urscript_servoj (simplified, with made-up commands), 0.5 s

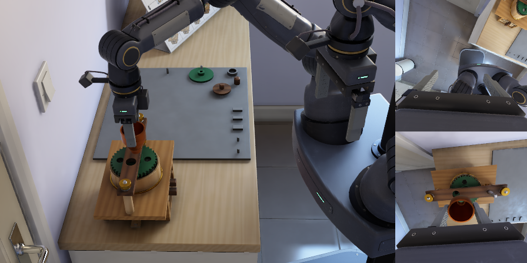R joints -2 48 26 61 -38 84 46, 584 -119 249, -1 0 -100, -29 -96 0, 58. L joints -23 -11 7 88 -17 112 24, 268 220 493, 0 0 -100, 0 -100 0, 110. Torso joints 584. Base. Camera 653 864 1070, -17 -74 -65, -97 25 -4
right: servoj([-0.0326, 0.8452, 0.4575, 1.0720, -0.6621, 1.4617, 0.8064])
right: rq_move(122)
left: servoj([-0.3942, -0.1876, 0.1247, 1.5303, -0.3039, 1.9574, 0.4212])
left: rq_move(0)
set_torso([0.584])
set_base([0.000, 0.000, 0.0000])

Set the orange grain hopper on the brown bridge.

right: servoj([-0.0666, 0.9153, 0.4434, 0.9740, -0.6730, 1.4761, 0.7944])
right: rq_move(133)
left: servoj([-0.3940, -0.1878, 0.1242, 1.5301, -0.3029, 1.9579, 0.4209])
set_base([0.000, 0.000, 0.0001])
